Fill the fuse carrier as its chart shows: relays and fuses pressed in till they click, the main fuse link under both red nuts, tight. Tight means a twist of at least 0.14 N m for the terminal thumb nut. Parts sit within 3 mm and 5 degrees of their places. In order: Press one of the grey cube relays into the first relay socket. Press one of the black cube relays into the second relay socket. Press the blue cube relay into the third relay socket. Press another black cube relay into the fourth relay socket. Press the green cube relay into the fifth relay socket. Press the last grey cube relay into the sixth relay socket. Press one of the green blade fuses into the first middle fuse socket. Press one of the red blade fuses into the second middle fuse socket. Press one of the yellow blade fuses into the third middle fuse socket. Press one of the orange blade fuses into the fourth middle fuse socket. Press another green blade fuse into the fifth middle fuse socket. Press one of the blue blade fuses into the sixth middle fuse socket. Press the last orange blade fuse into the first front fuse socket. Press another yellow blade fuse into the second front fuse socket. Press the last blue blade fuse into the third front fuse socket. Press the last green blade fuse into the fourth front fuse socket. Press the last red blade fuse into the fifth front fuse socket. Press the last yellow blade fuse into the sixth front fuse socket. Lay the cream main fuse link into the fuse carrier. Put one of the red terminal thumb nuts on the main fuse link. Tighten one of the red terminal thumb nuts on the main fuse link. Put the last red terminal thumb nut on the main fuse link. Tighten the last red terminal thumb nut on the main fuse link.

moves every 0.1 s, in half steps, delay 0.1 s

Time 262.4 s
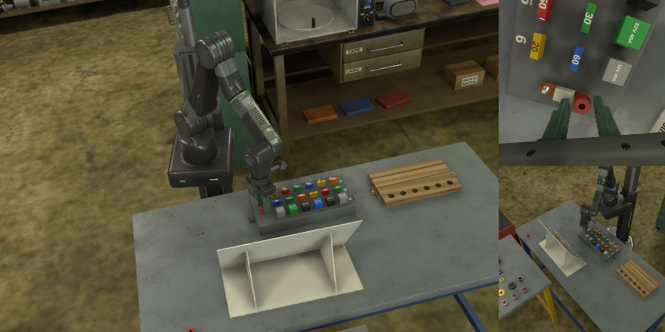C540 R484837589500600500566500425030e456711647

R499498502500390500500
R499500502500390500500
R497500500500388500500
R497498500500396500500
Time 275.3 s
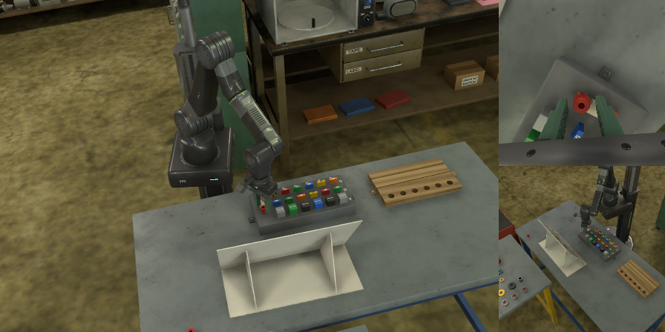C540 R484835589500600500425500566035e455710647

R437464458495480504500
R419478445494476505500
R412490441492474504500
R410496440492474504500
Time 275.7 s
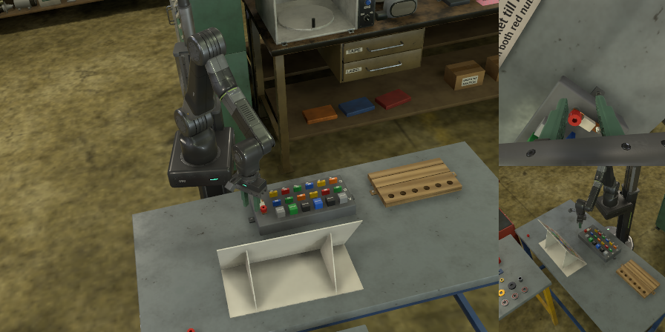C540 R472828581498600497417500556035e448708648

R410498440494476505500
R410500440492476504500
R410500440492474504500
R410498440492474504500
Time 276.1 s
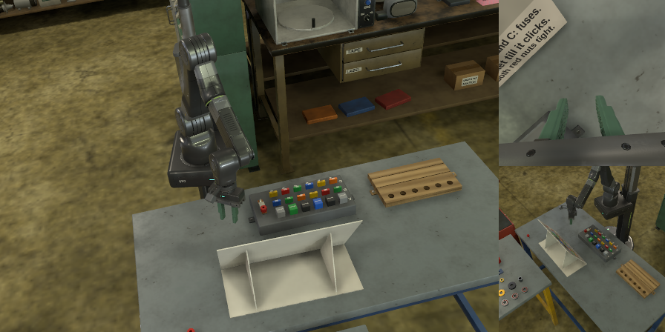C540 R453827568496600491408500540035e441709642

R412498438490476503500
R414498438492476501500
R418498435492476501500
R428498425490474503500
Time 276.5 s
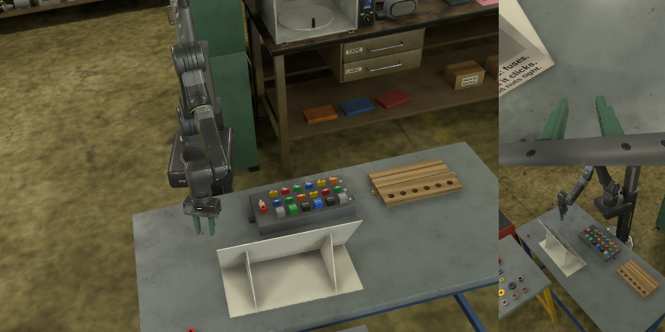C540 R437827556497599486403500524035e434711635

R443496414490474503500
R467498404492476501500
R488498399492476501500
R500498395490476500500
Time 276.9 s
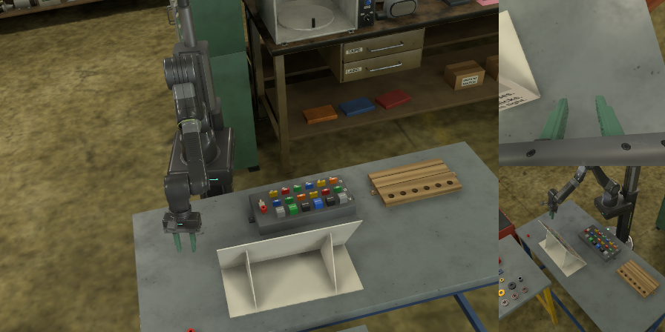C540 R423827538499598480400500505035e429717624

R506496394491476499500
R507498395491474499500
R507498395491474499500
R507498395491476499500
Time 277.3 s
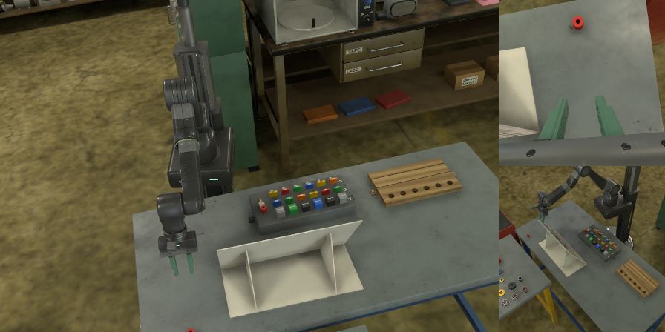C540 R424827512504596474401500484035e428729611

R509500396490476498500
R508514401490476498500
R507532410492476497500
R504552442492474497500
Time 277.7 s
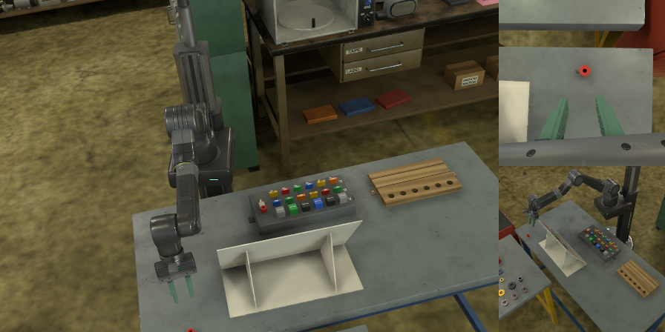C540 R425828490511595469406500467035e428746597

R503562475491476496500
R502548497492486497500
R502534501
R502514501
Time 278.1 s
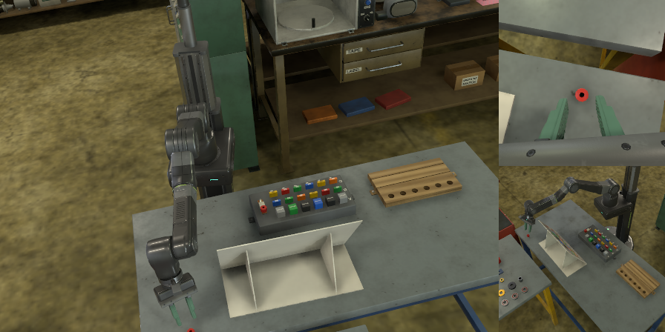C540 R426840482518593467412500452035e426759590

R500504503
hold
hold
hold
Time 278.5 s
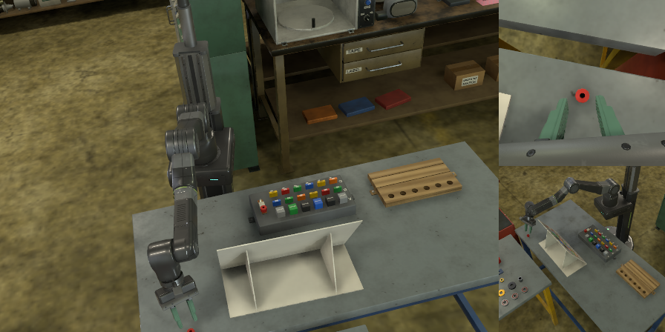C540 R426842481518593467412499452035e426760590

hold
hold
R500498503
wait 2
R501512498
R502526497
R503534495
R505528493
